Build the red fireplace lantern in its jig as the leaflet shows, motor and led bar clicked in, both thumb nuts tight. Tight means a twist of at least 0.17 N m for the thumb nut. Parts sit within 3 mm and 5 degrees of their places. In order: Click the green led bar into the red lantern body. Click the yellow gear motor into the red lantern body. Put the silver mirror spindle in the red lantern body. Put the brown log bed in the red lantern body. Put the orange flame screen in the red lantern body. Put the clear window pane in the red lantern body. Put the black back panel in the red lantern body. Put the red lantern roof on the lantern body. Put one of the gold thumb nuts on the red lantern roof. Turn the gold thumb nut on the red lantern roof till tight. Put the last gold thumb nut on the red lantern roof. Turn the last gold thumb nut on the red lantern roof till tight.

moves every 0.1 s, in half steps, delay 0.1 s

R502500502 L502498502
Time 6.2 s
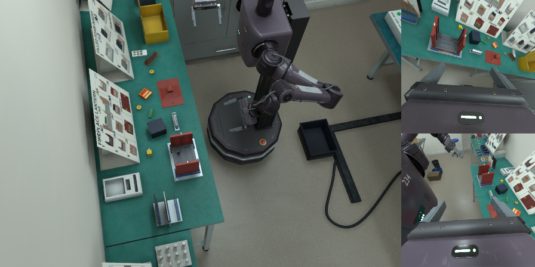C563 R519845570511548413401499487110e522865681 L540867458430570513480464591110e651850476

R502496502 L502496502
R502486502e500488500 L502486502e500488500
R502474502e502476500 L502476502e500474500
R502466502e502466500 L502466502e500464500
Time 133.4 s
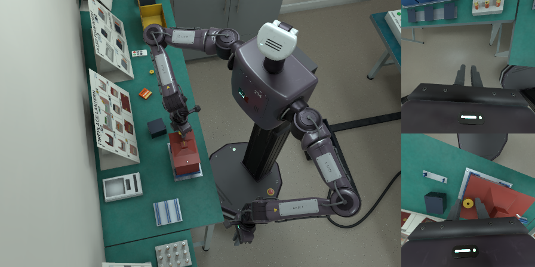C563 R487900455500600500557500418034e464807520 L545901329478592467483529594013e627801342

R500498502498438500500
R500500502500414500500
R502500502500396500500e496488491
R502500502500390500500
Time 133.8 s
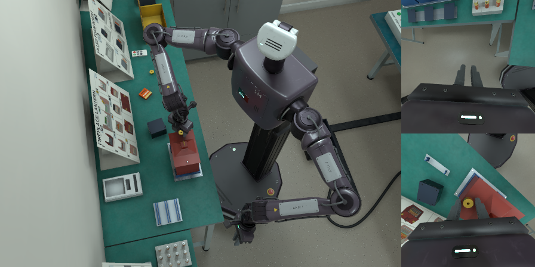C563 R487900455500600500586500449034e464806520 L545901329478592467483529594013e627801342

R500498502500388500500
R501498504500386500500
R501498504500386500500e497486492
R500500502500388500500
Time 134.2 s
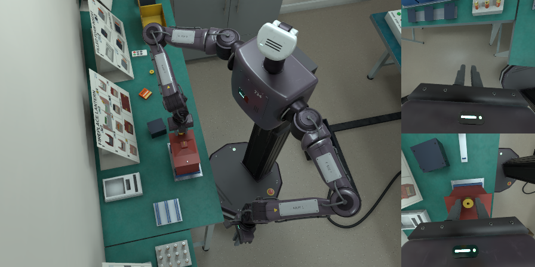C563 R487900455501600500595499532034e463804519 L545901329478592467483529594013e627802342

R500500502500388500500e496486491
R500500502498388500500
R502498502498386500500
R501498504500386500500e498486490
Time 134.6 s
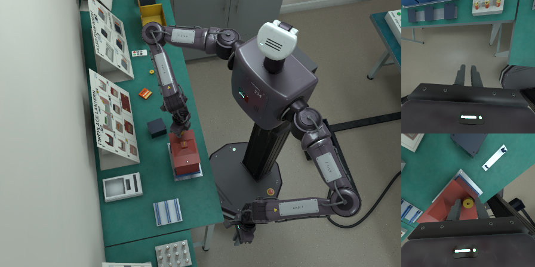C563 R487900455500600500537500593034e463801518 L545901329478592467483529594013e627801342

R501500504500388500500
R500500502500388500500e498486488
R500498502500386500500
R500498502498386500500e498482490
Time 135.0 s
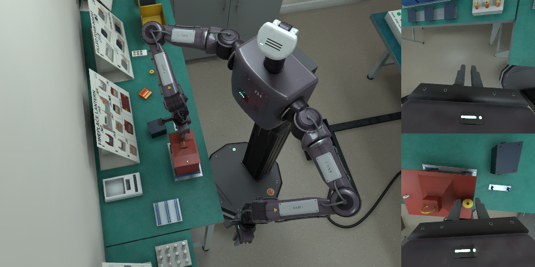C563 R487900455500600501453500588034e462798516 L545901329478592467483529594013e627801342

R502500502498388500500
R502498502500388500500
R501498504500388500500
R501500504500386500500
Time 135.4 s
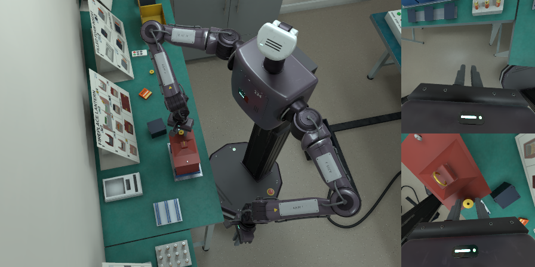C563 R487900455500600500402500520034e462794514 L545901329478592467483529594013e627802342

R500500502500386500500e499496496
R500500502500388500500
R500500502500388500500
R502498502500386500500e500508500
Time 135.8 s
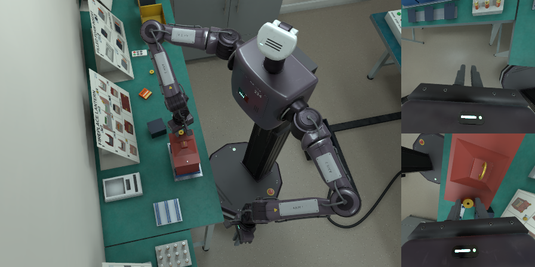C563 R487900455500600500422500438034e462793513 L545901329478592467483529594013e627801342

R503498504500390500466
R501498504500408500500
R500498502500428500500
R500500502500460500500
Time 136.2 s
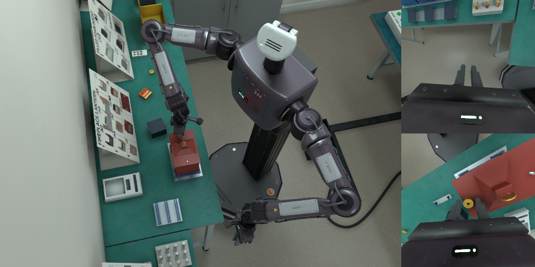C563 R487900455500600500491500400033e462793514 L545901329478592467483529594013e627802342

hold
R500500502500498500500
hold
hold
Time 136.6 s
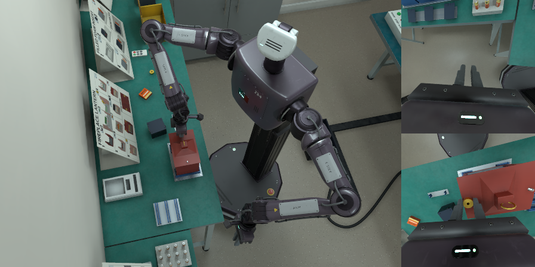C563 R487900455500600500509500400024e462792513 L545901329478592467483529594013e627802342

hold
hold
R500500502500530500500
R500500502500562500500
R500500502500586500500
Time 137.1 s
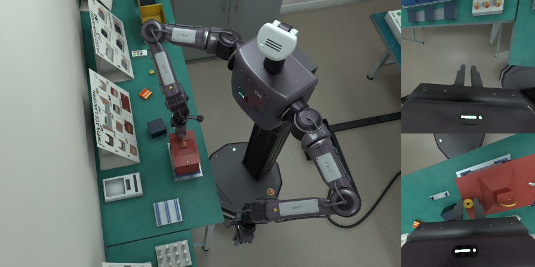C563 R487900455500600500493500400024e462793514 L545901329478592467483529594013e627802342

R500500502500604500500e501512504
R501500504500612500500
R501500504500614500500
R501500504500614500500e501514504
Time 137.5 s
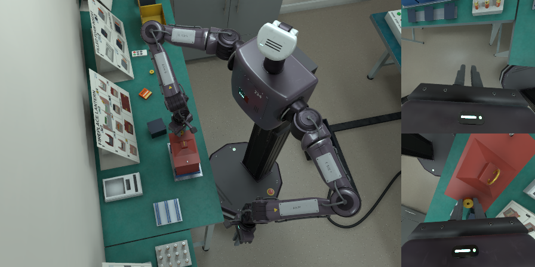C563 R487900455500600500424500435024e462796515 L545901329478592467483529594013e627802342

R501500504500612500500
R501500504500612500500
R501500504500612500500e500510502
R501500504500612500500
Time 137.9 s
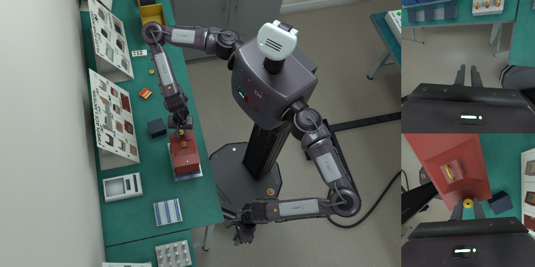C563 R487900455500600500401500517024e462799517 L545901329478592467483529594013e627802342

R501500504500614500500
R501500504500614500500
R501500504500612500500
R501500504500612500500e502508500
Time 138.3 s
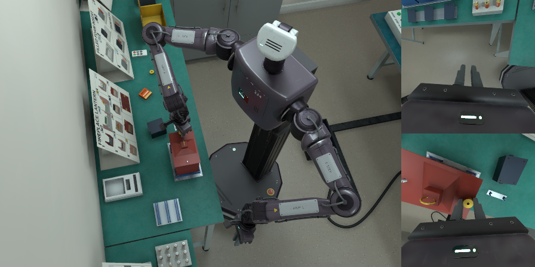C563 R487900455500600500449500586024e463802518 L545901329478592467483529594013e627802342

R503500504500614500500
R503500504500614502500
R503500504500614500500
R502500502500612500500e500508500
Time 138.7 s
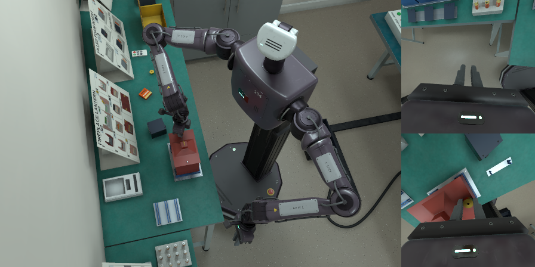C563 R487900455500600500534500594024e463805519 L545901329478592467483529594013e627801342

R502500502500612500500
R502500502500612500500
R502500502500614500500e497494496
R500500502500614500500
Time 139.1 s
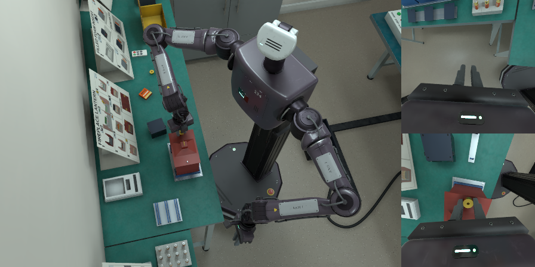C563 R487900455500600500594500535024e464807520 L545901329478592467483529594013e627801342

R500500502500612500500e499498496
R500500502500612500500
R500500502500610500515
R500500502500594500511
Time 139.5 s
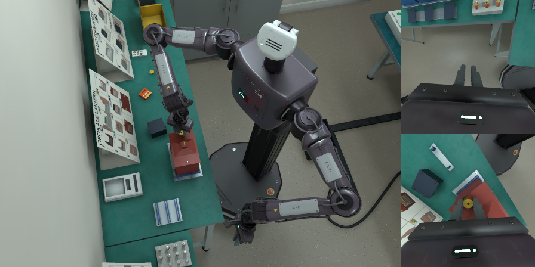C563 R487900455500600500587500451024e464806520 L545901329478592467483529594013e627802342

R500500502500572500500
R500500502500540500500
R500500502500514500500
hold
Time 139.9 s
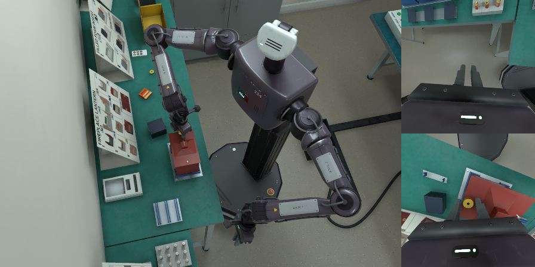C563 R487900455500600500557500418035e464809521 L545901329478592467483529594013e627802342

hold
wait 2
R502500502498470500500
R502500502498438500500e499490492
R501498504500414500500
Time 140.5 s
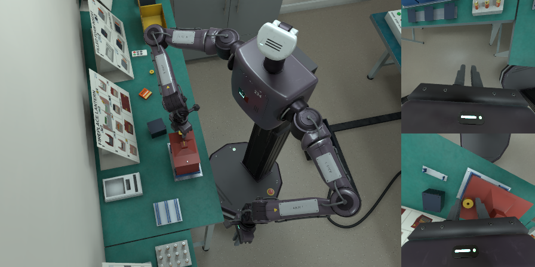C563 R487900455500600500570499428035e464809521 L545901329478592467483529594013e627801342

R500498502500396500500
R500500502500388500500
R500500502500386500500e496488491
R500498502500386500500
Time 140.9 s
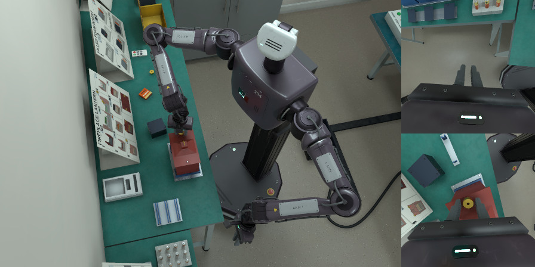C563 R487900455501600500600499500035e464807520 L545901329478592467483529594013e627802342

R503498504500388500500
R503500504500388500500e497488492
R501500504498388500500
R500498502498388500500
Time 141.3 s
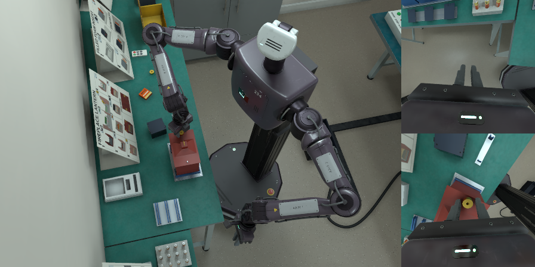C563 R487900455500600500565499576035e463804519 L545901329478592467483529594013e627801342

R500498502500388500500e496486491
R500498502500386500500
R500500502500386500500e498486488
R500500502500388500500
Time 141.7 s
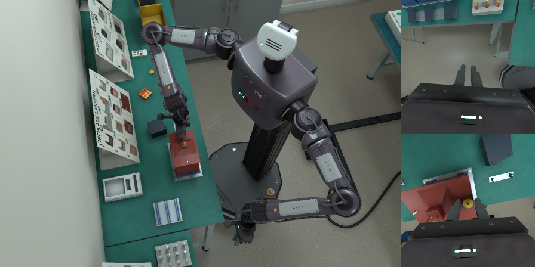C563 R487900455500600500483500599035e463801518 L545901329478592467483529594013e627802342

R500498502498388500500
R501498504498386500500e497482492
R501500504500386500500
R502500502500388500500
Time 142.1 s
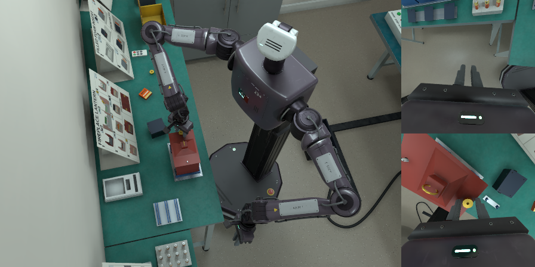C563 R487900455500600500414500550035e462798516 L545901329478592467483529594013e627802342

R502498502500388500500
R500498502500386500500e499480492
R500498502500388500500
R501500504500388500500
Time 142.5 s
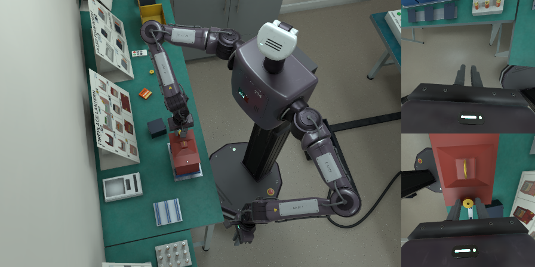C563 R487900455500600500406500466035e462794514 L545901329478592467483529594013e627801342

R500500502500386498500e500506502
R500498502500386500500
R501500504500390500466
R500500502500406500500
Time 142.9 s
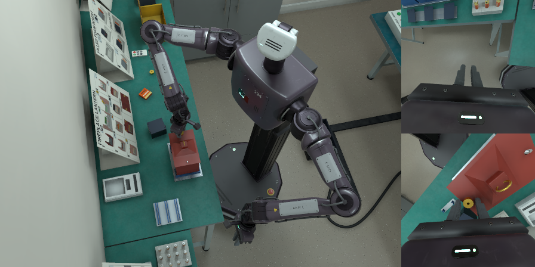C563 R487900455500600500465500406035e462794514 L545901329478592467483529594013e627802342

R502500502500428500500
R502498502500460500500
hold
hold
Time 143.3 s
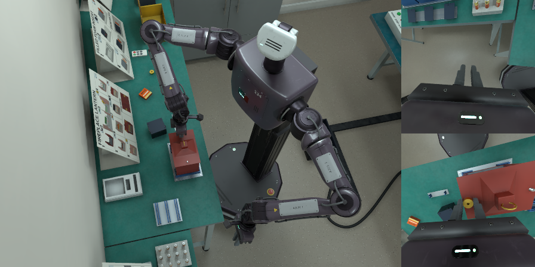C563 R487900455500600500509500400024e462792512 L545901329478592467483529594013e627802342

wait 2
R500498502500530500500
R500498502500562500500e500504500
R500498502500586500500
R500498502500604500500
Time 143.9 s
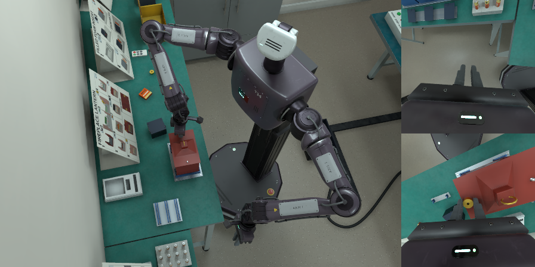C563 R487900455500600500486500401024e462792513 L545901329478592467483529594013e627802342

R500498502498612500500
R500498502498612500500e499514506
R500498502500612500500
R500498502500614500500
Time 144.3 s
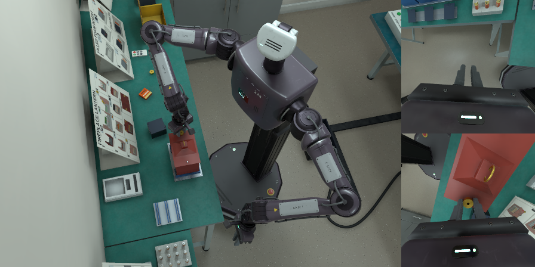C563 R487900455500600500417500444024e462796515 L545901329478592467483529594013e627802342

R503498504500614500500
R503498504500612500500e502512502
R500498502500612500500
R500498502500612500500
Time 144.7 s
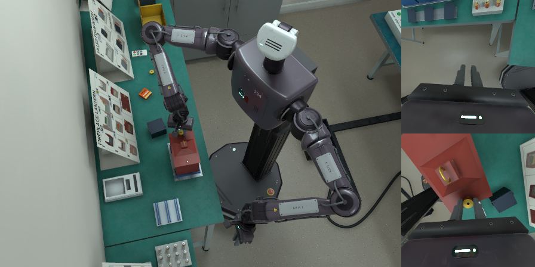C563 R487900455500600500404500527024e462799517 L545901329478592467483529594013e627802342

R500498502500614500500e501510504
R500498502500614500500
R500498502500612500500
R501498504500612500500e502510502
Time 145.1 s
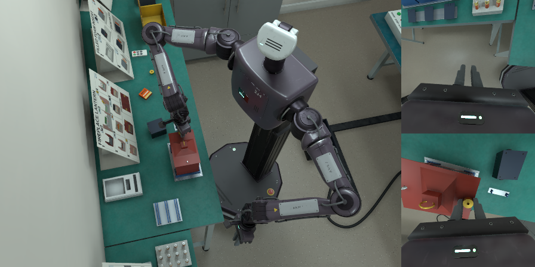C563 R487900455500600500459500591024e463802518 L545901329478592467483529594013e627801342

R501498504500614500500
R501498504500614500500
R501498504500612500500
R501498504500612500500e501504496
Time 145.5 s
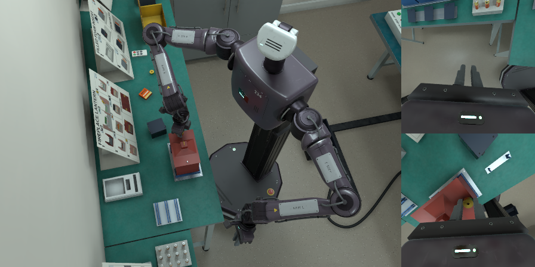C563 R487901455500600500544500590024e463805520 L545901329478592467483529594013e627801342

R501498504500612500500
R501498504500614500500
R503500504500614500500e499502496
R503500504500614500500e498494490
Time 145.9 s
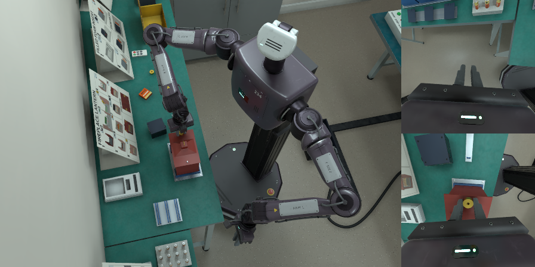C563 R487901455500600500597500524024e464807521 L545901329478592467483529594013e627801342

R503500504500612500500
R503500504500608500514e500506500
R503500504500594500510
R503498504500572500500
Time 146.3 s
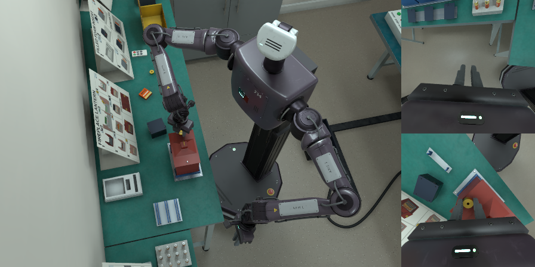C563 R487901455500600500582500442024e464807520 L545901329478592467483529594013e627801342

R503498504500540498500
hold
R500500502500502500500
hold
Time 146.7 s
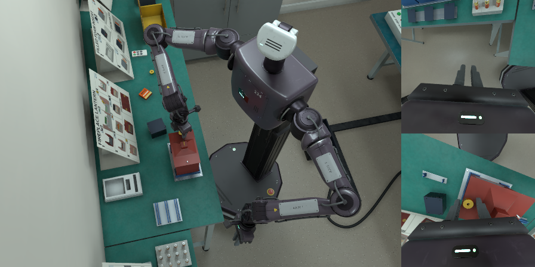C563 R487900455501600500557500418038e464808521 L545901329478592467483529594013e627801342

hold
R500498502500500500507
R500498502
hold
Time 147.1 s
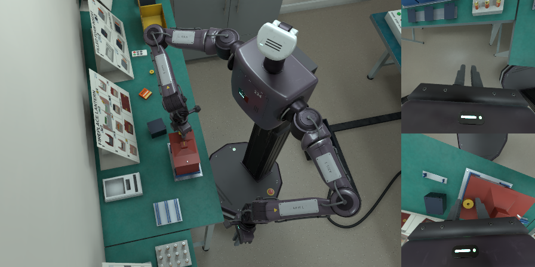C563 R487901455501600500557500418034e464808521 L545901329478592467483529594013e627802342

hold
R500500502500470500500
R500500502500438500500
R500498502498414500500e497486496
R502498502498396500500
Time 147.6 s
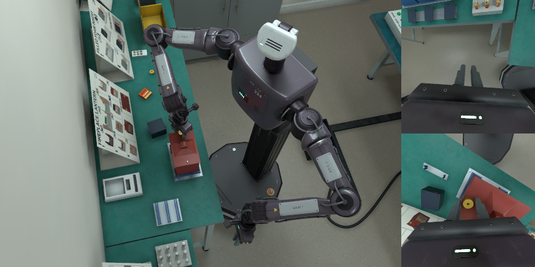C563 R487901455500600500575500433034e464808520 L545901329478592467483529594013e627802342

R502498502500388500500
R503500504500386500500
R501500504500388500500e496484491
R500498502500388500500
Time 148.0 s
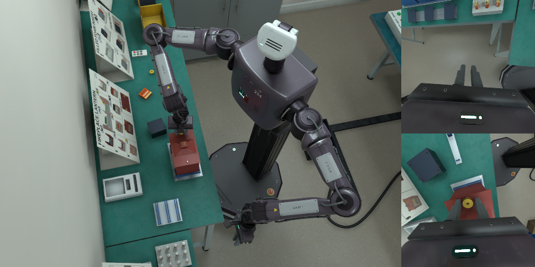C563 R487901455501600500599499511034e463805520 L545901329478592467483529594013e627802342

R500498502500388500500
R501500504500388500500
R500500502498386500500e499486492
R500500502498386500500
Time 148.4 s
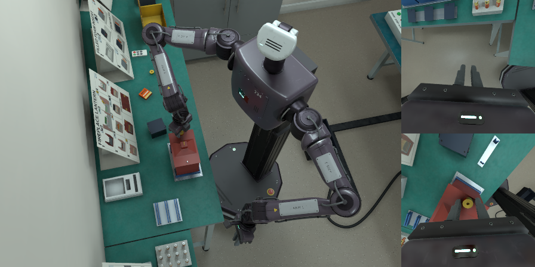C563 R487901455500600501556499583034e463803518 L545901329478592467483529594013e627802342

R500498502500388500500
R502498502500388500500
R500498502500388500500e496484491
R501500504500386500500
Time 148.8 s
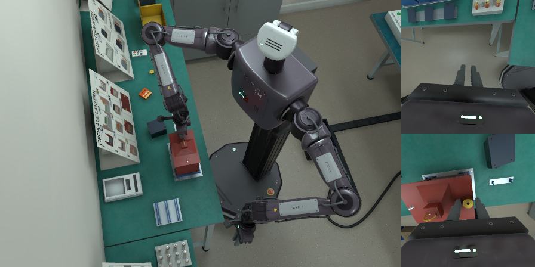C563 R487901455500600500473500596034e462800517 L545901329478592467483529594013e627801342

R500500502498386500500
R502498502498388500500e498482490
R501498504500388500500
R500498502500386500500
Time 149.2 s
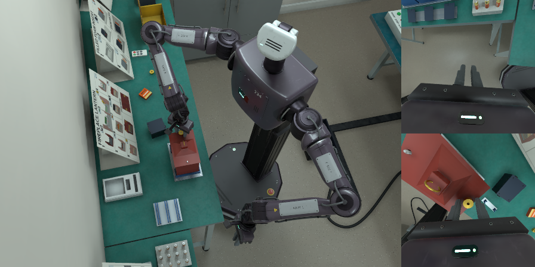C563 R487901455500600500409500541034e462796515 L545901329478592467483529594013e627802342

R500500502500386500500
R500500502500388500500
R500498502500388500500e500498498
R503498504500386500500
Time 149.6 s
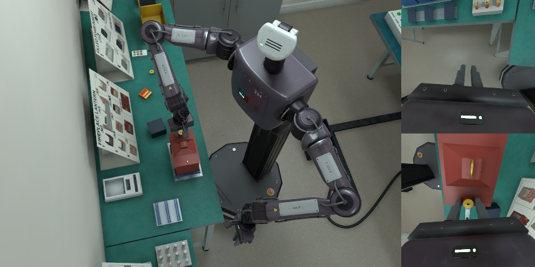C563 R487901455500600500410500456034e462793513 L545901329478592467483529594013e627802342

R503500504500388500500
R500500502500390500466
R500500502500406500500
R500498502500430500500
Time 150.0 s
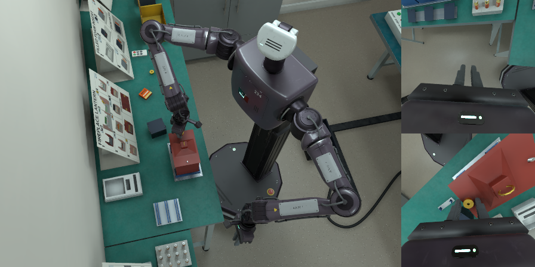C563 R487901455500600500475500403034e462792513 L545901329478592467483529594013e627802342

R501498504500460500500
hold
hold
hold
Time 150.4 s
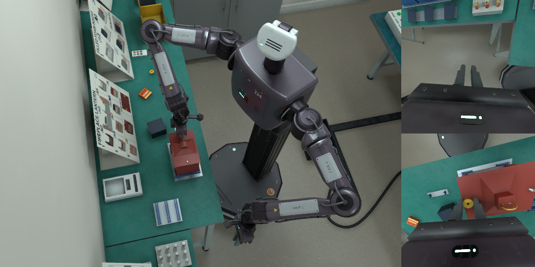C563 R487900455500600500509500400024e462791512 L545901329478592467483529594013e627802342

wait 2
R501500504500522500500e499496496
R501500504500546500500
R500500502500566500500
R500500502500580500500
